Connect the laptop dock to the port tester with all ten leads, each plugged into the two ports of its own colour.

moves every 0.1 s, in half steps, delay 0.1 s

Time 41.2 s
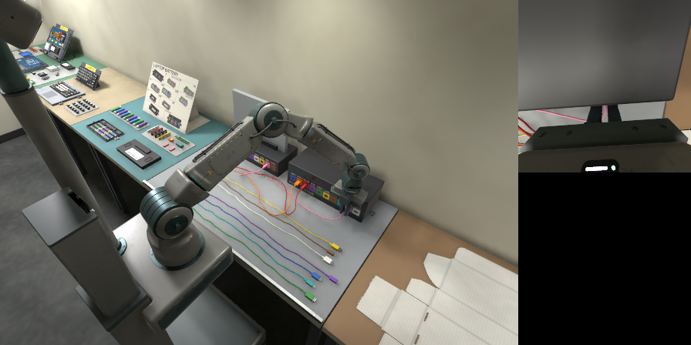C541 R582711435500600500576500435009e507607432

R526500531
R526500528
hold
R508500506504500496500
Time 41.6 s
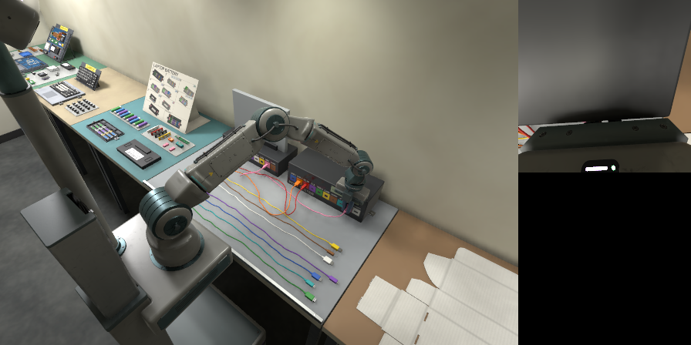C541 R584711438498600499576501435009e509611432

R500502497
R499500496
hold
hold
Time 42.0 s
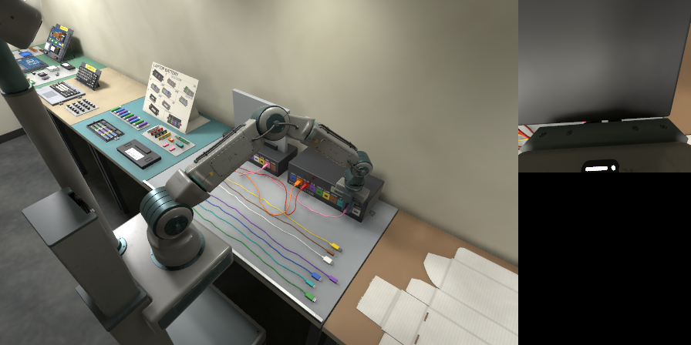C541 R584711438500600501576500435009e508609432

hold
R499500499
R500500497500500500510
R500500497500500500506
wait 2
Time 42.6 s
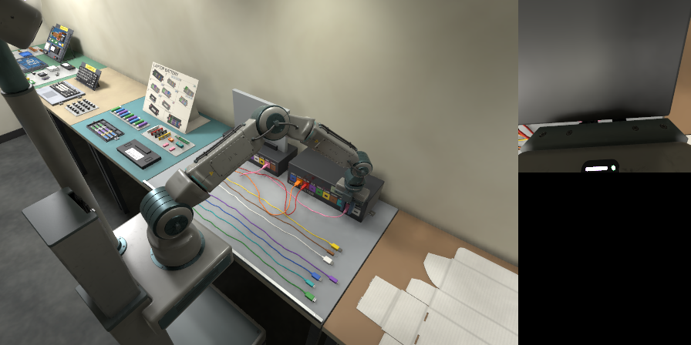C541 R584711437500600501576500435015e508609431

R493484501500498500500
R484456501500494500500
R464444511500488500509e460450510
R435456536500480500500
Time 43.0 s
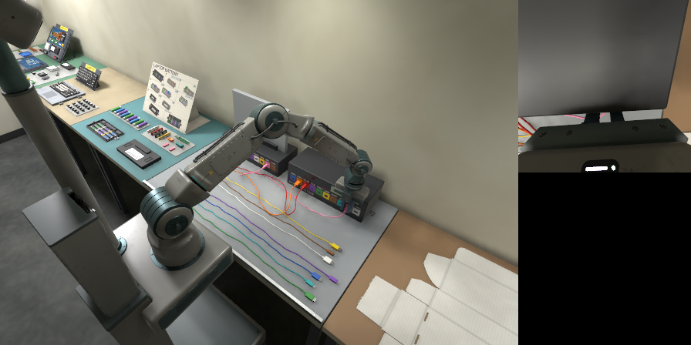C541 R583705437500600501578500437017e505603432

R411478557500474500500
R404492567500472500500
R406498566499472501500
R405502569499472501500
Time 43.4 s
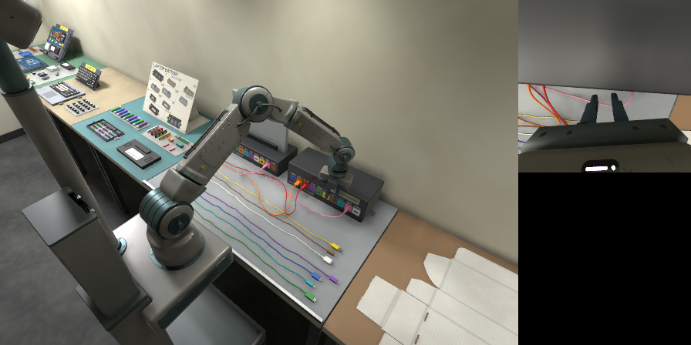C541 R565701448500600501587500452024e492593437

R405500569500472500500e437470526
R404500567500472500500
R404500567500472500500
R404502567499472501500
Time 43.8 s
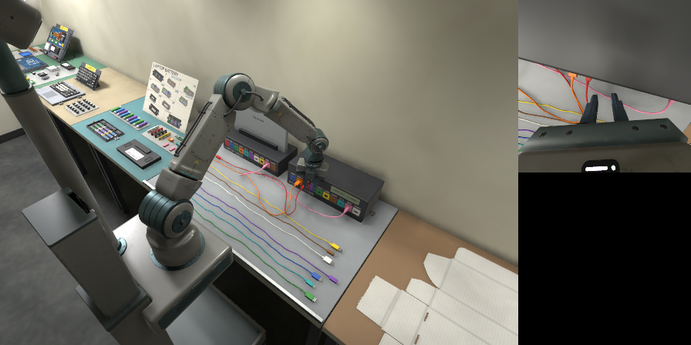C541 R545702462500600501595500470024e479587441

R404502567500472500500
R404502567500472500500
R405500569500472500500e444490519
R405500569499472501500e444494522
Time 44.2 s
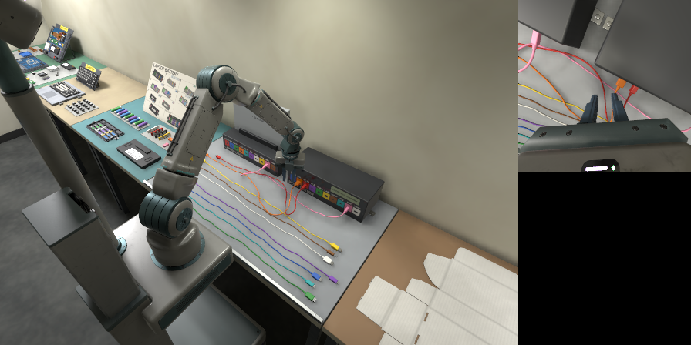C541 R526702476501600501599499489024e468583444

R404502567499472501500e447496519
R404502567501472501500e450496516
R406500566501474501500
R405500569500472500500
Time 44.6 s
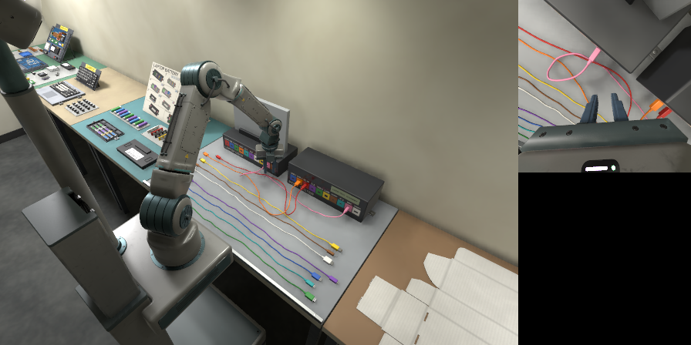C541 R506702489500600500600500509024e457583448

R405502569500472500500
R404502567500472500500
R406502566500472500500
R407500567500472500500
